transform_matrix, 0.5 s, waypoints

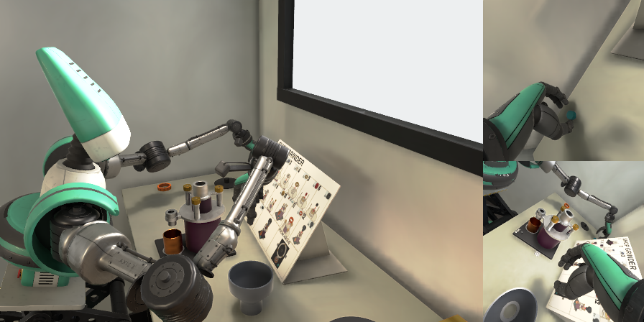R 481 -209 201, 0 0 -100, 0 100 0, 30, tips 15 24 124, 24 69 125, 6 70 125, -10 40 66, -22 39 59. L 770 341 71, 4 11 -99, -92 38 1, 34, tips 15 -22 124, 24 -71 125, 6 -72 125, -10 -40 66, -21 -39 59. Base. Camera 172 -972 651, 34 87 -35, 93 -37 -2
right matrix: -1.000 -0.001 -0.001 0.481 -0.001 1.000 -0.005 -0.209 0.001 -0.005 -1.000 0.201; gripper: 0.030; thumb: 0.015 0.024 0.124; index: 0.024 0.069 0.125; middle: 0.006 0.070 0.125; ring: -0.010 0.040 0.066; little: -0.022 0.039 0.059
left matrix: -0.380 -0.924 0.036 0.770 -0.917 0.382 0.113 0.341 -0.119 0.010 -0.993 0.071; gripper: 0.034; thumb: 0.015 -0.022 0.124; index: 0.024 -0.071 0.125; middle: 0.006 -0.072 0.125; ring: -0.010 -0.040 0.066; little: -0.021 -0.039 0.059
base: 0.000 0.000 0.000

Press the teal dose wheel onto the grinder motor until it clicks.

right matrix: -1.000 -0.001 -0.002 0.481 -0.001 1.000 -0.004 -0.209 0.002 -0.004 -1.000 0.200; gripper: 0.029; index: 0.023 0.069 0.125; middle: 0.006 0.069 0.125; little: -0.021 0.039 0.059
left matrix: -0.297 -0.954 0.044 0.790 -0.944 0.300 0.135 0.357 -0.142 -0.001 -0.990 0.055; little: -0.021 -0.039 0.060
